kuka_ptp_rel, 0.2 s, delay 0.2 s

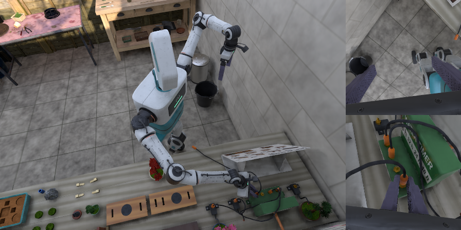R joints 80 28 -97 61 67 -39 32, 740 -185 91, 62 15 -77, 24 -97 0, 17. L joints 0 129 33 109 -41 102 -144, 308 313 442, 0 0 -100, 0 -100 0, 128. Torso joints 396. Base. Camera 495 -592 1273, -31 47 -83, 87 48 -6

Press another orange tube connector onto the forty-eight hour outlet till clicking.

R: PTP_REL {A1 -0.04, A2 0.05, A3 0.00, A4 0.03, A5 -0.03, A6 0.04, A7 0.01}
R: GRIP(0.0)
